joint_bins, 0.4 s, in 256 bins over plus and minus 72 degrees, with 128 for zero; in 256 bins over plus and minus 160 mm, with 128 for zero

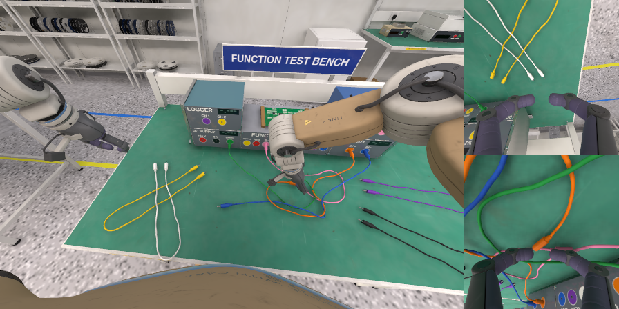R joints 101 -3 -128 89 -74 -2 151, 420 -195 869, 21 -37 -91, 87 50 0, 22, tips 0 -20 130, 0 19 131. L joints 143 62 -129 128 -73 9 56, 367 373 1043, 29 -3 -96, 10 99 0, 19, tips 0 18 130, 0 -17 130. Torso joints 519. Base. Camera 97 10 1384, 64 6 -77, 10 -99 0

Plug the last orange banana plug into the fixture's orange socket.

124 127 126 125 130 125 127 46 128 128 128 128 128 128 128 128 128 128 128 128 128 38 128 128 128 128 128 128 128 128 128 128
